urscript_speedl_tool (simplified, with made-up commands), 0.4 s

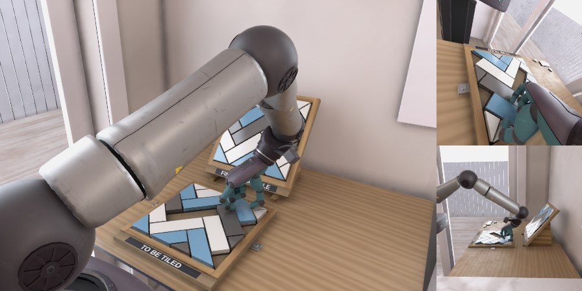R 59 479 702, 1 100 -6, -98 0 -19, 21, tips 17 22 107, 17 70 108, 6 45 63, -10 42 56, -22 41 51. Base. Camera 501, 0 40 92, 100 0 0

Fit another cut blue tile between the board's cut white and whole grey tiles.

speedl(in_tool([0.000, 0.000, 0.000, 0.00, 0.00, 0.00]), a=5)
rq_move(172)
set_thumb([-0.004, -0.021, 0.003])
set_index([-0.003, 0.029, 0.000])
set_middle([0.000, -0.003, 0.013])
set_ring([0.000, -0.005, 0.007])
set_little([0.000, -0.005, 0.005])
set_base([0.000, 0.000, 0.000])
